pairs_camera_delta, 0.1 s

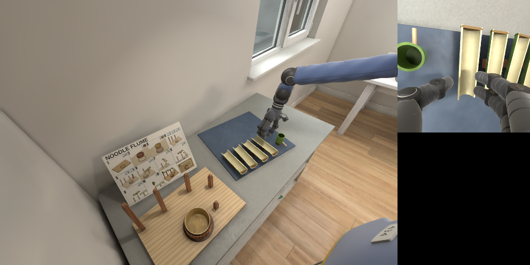R 415 10 1096, -16 85 50, -86 13 -50, 38, tips 0 -31 176, 15 30 178, -15 30 178. Base. Camera 1678, -7 -72 -69

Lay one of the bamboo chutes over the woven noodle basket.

position x=+0 y=+6 z=+4 rotation rx=+0.1 ry=+0.1 rz=+0.0 grip=-5 thumb thumb_x=+0 thumb_y=+3 thumb_z=+0 index index_x=+0 index_y=-4 index_z=+0 middle middle_x=+0 middle_y=-5 middle_z=+0 | base forward=+0 left=+0 turn_left=+0.0
